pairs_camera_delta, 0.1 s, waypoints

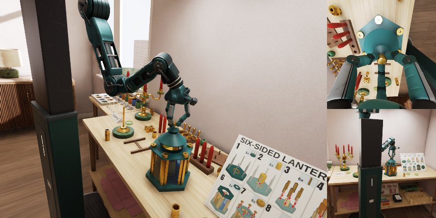R 43 58 696, -9 94 32, -99 -7 -9, 17, tips 0 -16 151, 15 9 152, -14 8 152. Base. Camera 544, 9 -94 -33

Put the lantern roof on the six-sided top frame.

position x=+1 y=+3 z=+1 rotation rx=+0.1 ry=-0.6 rz=-0.3 grip=-14 thumb thumb_x=+0 thumb_y=+23 thumb_z=-13 index index_x=-30 index_y=-18 index_z=-22 middle middle_x=+31 middle_y=-16 middle_z=-23 | base forward=+1 left=+0 turn_left=+0.0
